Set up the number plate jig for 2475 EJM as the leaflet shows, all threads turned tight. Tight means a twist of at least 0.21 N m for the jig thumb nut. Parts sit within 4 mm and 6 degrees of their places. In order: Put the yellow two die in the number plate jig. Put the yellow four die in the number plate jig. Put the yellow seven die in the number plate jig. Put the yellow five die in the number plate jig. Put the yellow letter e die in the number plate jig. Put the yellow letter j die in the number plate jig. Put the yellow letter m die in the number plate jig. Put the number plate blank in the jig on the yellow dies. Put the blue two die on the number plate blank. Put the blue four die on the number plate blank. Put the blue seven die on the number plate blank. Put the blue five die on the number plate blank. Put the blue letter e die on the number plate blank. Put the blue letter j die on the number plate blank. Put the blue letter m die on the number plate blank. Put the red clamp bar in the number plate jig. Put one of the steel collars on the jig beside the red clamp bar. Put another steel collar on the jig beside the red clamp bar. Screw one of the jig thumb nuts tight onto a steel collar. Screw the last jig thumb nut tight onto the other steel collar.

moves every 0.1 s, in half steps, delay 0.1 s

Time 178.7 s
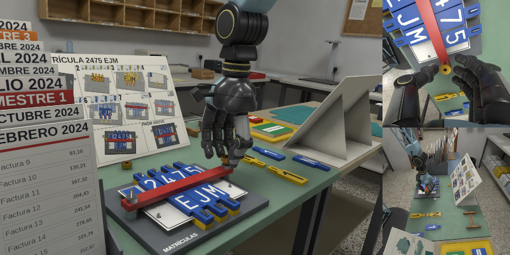C517 R522563412501600501443500582033t500471676i530527678m500527678r470527678e554392367

R500500500496386501500
R502500500498386502500
R500500500498386500500
R500500500498386500500
R500500500498386502500
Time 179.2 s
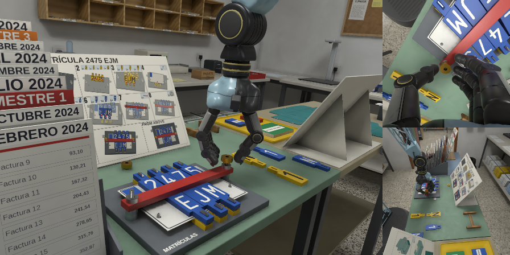C517 R522562412501600500400502493033t500471676i530527678m500527678r470527678e565392376

R502500500498386502500e543508534
R500500500498386502500
R498500500498386500500
R500500500498386500500
R502500500498388502500
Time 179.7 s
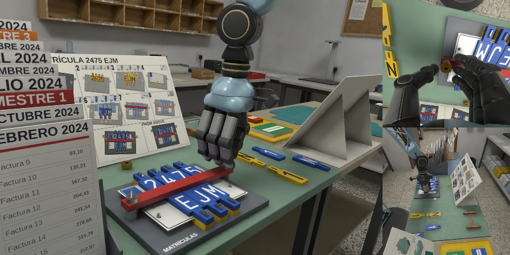C517 R522562412502600500454501411033t500471676i530527678m500527678r470527678e576395386

R500500500498392502500
R500500500498392502500
R498500500498396502500t500503500i500497500m500497500r500497500
R500502500498406500500t500505500i500495500m500495500r500495500
R502500500500428500500t500505500m500495500r500495500
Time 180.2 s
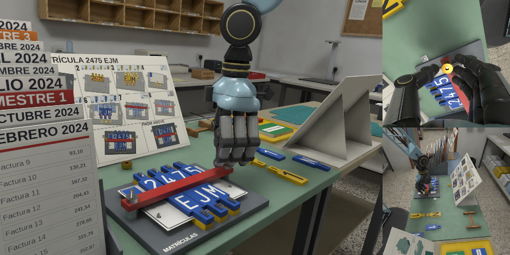C517 R522562412501600500545499411029t500473676i530525678m500525678r470524678e588401395

R503500497500462502500t500505500i500495500m500499500r500495500
R503500497499488504500t500505500i500495500r500495500
Rt500505498i500498499m500496498r500498499
R502500498500512500500t500514494i500494497m500491497r500494497
R502500498500542500500t500524489i500490496m500486496r500490496
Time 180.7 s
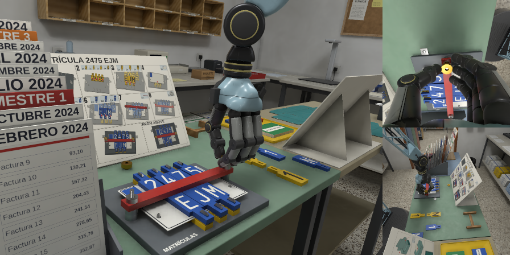C517 R523563412500600500557500418023t500478675i530518677m500524678r470518677e591401397

R502500498500572500500t500529486i500488495m500483494r500488495
R503500497500596500500
R503498495500608498500i500494498m500480493r500494498
R502498492500614498500t500523489i500498500m500480494r500498500
R502500492500616500500t500521490i500500501r500500501
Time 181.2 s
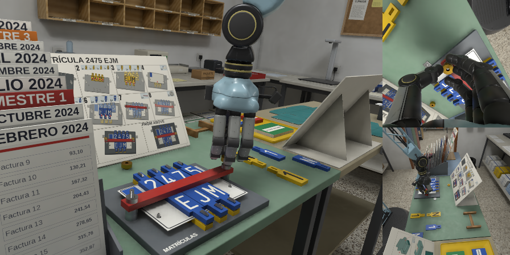C517 R523563413500600500480500402019t500482674i530506672m500525678r470506672e581396389

R500500492500616500500t500519491i500502501m500481494r500502501
R497500493500616498500t500517493i500502502m500482495
R495500493500616498500t500516494i500503502m500483495r500503502
R495498495502618500500t500514494i500503501
R495498497502618500500t500514494m500485495r500503501
